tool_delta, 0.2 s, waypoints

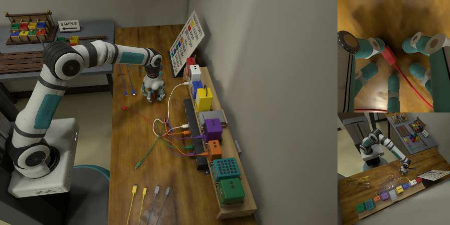R -70 888 830, 0 100 1, 25 1 -97, 48, tips 0 -32 146, 30 -9 147, 19 25 147, -19 26 147, -30 -9 147. Base. Camera 906, 1 78 63, 100 -1 0

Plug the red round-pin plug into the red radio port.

R500500504500500500501t500500500i500500500m500500500r500500500l500500500 B500500500
